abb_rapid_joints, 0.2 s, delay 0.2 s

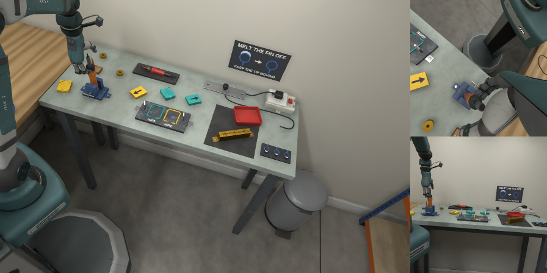R joints -30 18 100 62 -168, 504 233 158, 57 19 -80, -76 -26 -60, 64, tips 15 7 124, 23 85 125, 7 85 125. Torso joints 533. Base. Camera 23 -530 860, 55 27 -79, 59 -79 14
MoveAbsJ [-30.1,18.2,99.9,62.1,-168.4], vmax, fine, tool0;
g_MoveTo 63.7;
Set_thumb [15.1,6.7,124.2];
Set_index [23.3,85.4,125.2];
Set_middle [7.3,85.3,124.7];
Set_torso [532.8];
Set_base [0.0,0.0,0.0];

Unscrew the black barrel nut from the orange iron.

MoveAbsJ [-30.0,18.1,100.0,62.2,-171.0], vmax, fine, tool0;
g_MoveTo 67.1;
Set_thumb [15.2,5.4,124.2];
Set_index [24.0,88.0,125.2];
Set_middle [7.6,88.2,124.7];
Set_base [0.1,0.0,0.0];
